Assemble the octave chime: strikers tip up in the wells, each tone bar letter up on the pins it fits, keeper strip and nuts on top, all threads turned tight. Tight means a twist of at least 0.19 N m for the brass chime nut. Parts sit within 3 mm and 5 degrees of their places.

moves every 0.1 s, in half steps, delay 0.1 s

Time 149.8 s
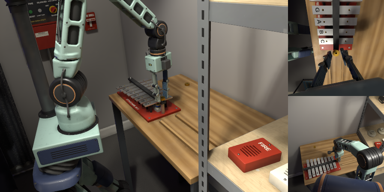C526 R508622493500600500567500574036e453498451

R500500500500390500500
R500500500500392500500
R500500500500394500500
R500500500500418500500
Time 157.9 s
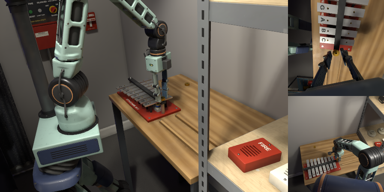C526 R508622493500600500549500587036e455498448

R500500500500390500500
R500500500500390500500
R500500500498390500500
R500500500498398500500e525510466
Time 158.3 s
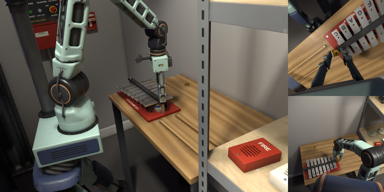C526 R508622493500600501470499595036e458499444

R500500500500436500500
R502500500502478500500
hold
hold
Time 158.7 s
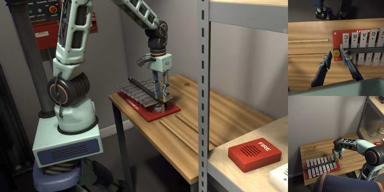C526 R508622493500600501435500576036e460500440

hold
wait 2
R498502500
hold
hold
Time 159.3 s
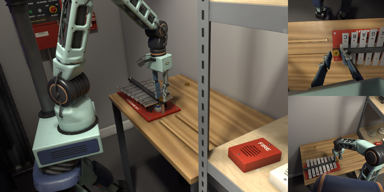C526 R508622493500600501436499576036e460500441

hold
R502500500500512500481e506502494
R502500500500528500500e506504492
R500500500500560500500
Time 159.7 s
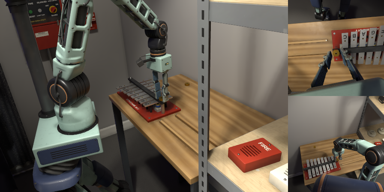C526 R509622493500600501443500582027e461500440

R498500498500592500500
R498500498500608500500
R498500498500610500500
R498500498500610500500
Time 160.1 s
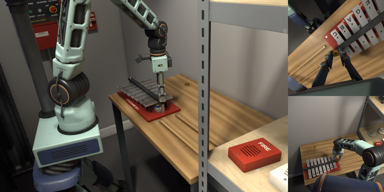C526 R509623493500600500514500599025e457499445

R500500498502610500500
R500498498502610500500
R500498500500608500500
R498498500500610500500
